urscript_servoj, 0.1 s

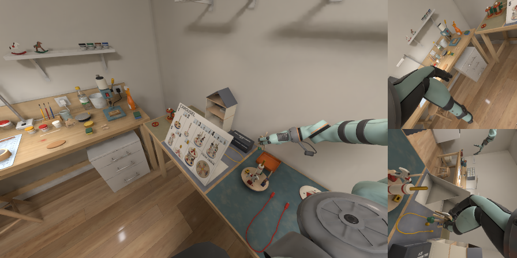R joints 65 115 -105 97 -2 51 6, 365 -527 220, 61 -6 -79, 26 96 13, 6, tips 13 29 104, 18 47 105, 4 48 105. L joints 90 112 -88 120 100 -57 49, 420 414 325, 0 0 -100, -100 0 0, 81, tips 13 10 103, 18 -89 104, 3 -90 105. Torso joints 331. Base. Camera 96 -36 653, 71 -33 -63, -40 -91 2
servoj([1.1330, 2.0144, -1.8270, 1.6920, -0.0329, 0.8900, 0.1014]) # right
rq_move(236) # right
set_thumb([0.013, 0.029, 0.104]) # right
set_index([0.018, 0.047, 0.105]) # right
set_middle([0.004, 0.048, 0.105]) # right
servoj([1.5665, 1.9505, -1.5437, 2.1001, 1.7509, -0.9922, 0.8565]) # left
rq_move(0) # left
set_thumb([0.013, 0.010, 0.103]) # left
set_index([0.018, -0.089, 0.104]) # left
set_middle([0.003, -0.090, 0.105]) # left
set_torso([0.331])
set_base([0.000, 0.000, 0.0000])

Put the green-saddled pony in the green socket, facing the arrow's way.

servoj([1.0764, 1.9060, -1.8779, 1.5145, -0.0788, 1.1404, -0.1351]) # right
rq_move(255) # right
set_thumb([0.013, 0.032, 0.103]) # right
set_index([0.018, 0.044, 0.104]) # right
servoj([1.5666, 1.9503, -1.5435, 2.1005, 1.7505, -0.9932, 0.8575]) # left
set_base([0.000, 0.000, 0.0001])
